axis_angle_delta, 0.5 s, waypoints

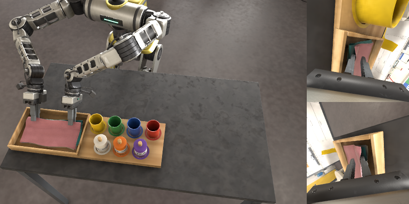R 612 -157 44, 68 18 -71, -68 -19 -71, 18. L 567 6 42, 68 17 -71, 68 19 71, 18. Base. Camera 942 552 1003, -52 -21 -82, -38 93 0

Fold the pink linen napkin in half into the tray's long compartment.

right position: 0.1 0.0 0.2
left position: 0.1 0.0 0.2; rotation: 0.90 0.43 -0.08 0.5; gripper: 1.8
base: 0.0 0.0 0.0
